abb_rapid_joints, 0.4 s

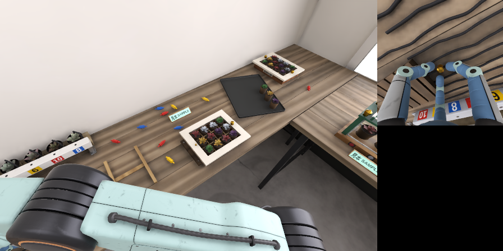R joints -55 59 51 -9 65 23, 358 558 17, 0 0 -100, 81 59 -1, 27, tips 0 -21 146, 19 11 146, -19 11 147. Torso joints 236. Base. Camera 39 171 657, 53 -33 -78, -52 -85 0
MoveAbsJ [-55.4,59.4,50.7,-8.6,65.0,22.6], vmax, fine, tool0;
g_MoveTo 27.0;
Set_thumb [0.0,-21.1,146.5];
Set_index [18.6,11.0,146.3];
Set_middle [-18.9,10.6,146.9];
Set_torso [235.8];
Set_base [0.0,0.0,0.0];

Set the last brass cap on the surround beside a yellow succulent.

g_MoveTo 16.3;
Set_thumb [0.0,-16.1,146.5];
Set_index [14.6,9.0,146.3];
Set_middle [-13.9,7.6,146.9];
Set_base [0.0,-0.2,0.0];
